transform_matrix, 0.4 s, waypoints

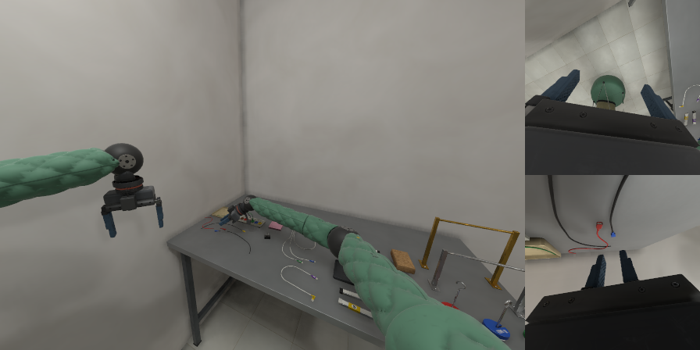R 1059 -215 61, 38 71 -59, -90 43 -6, 26. L 733 99 294, 0 0 -100, 0 -100 0, 110. Camera 150 -41 591, 87 -41 -27, -43 -90 0
right matrix: -0.212 -0.901 0.378 1.059 -0.554 0.430 0.713 -0.215 -0.805 -0.058 -0.590 0.061; gripper: 0.026
left matrix: 1.000 0.000 -0.002 0.733 0.000 -1.000 0.002 0.099 -0.002 -0.002 -1.000 0.294; gripper: 0.110

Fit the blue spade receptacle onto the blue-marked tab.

right matrix: -0.238 -0.893 0.383 1.068 -0.474 0.451 0.756 -0.186 -0.847 -0.001 -0.531 0.013
left matrix: 1.000 0.000 -0.002 0.732 0.000 -1.000 0.002 0.100 -0.002 -0.002 -1.000 0.295
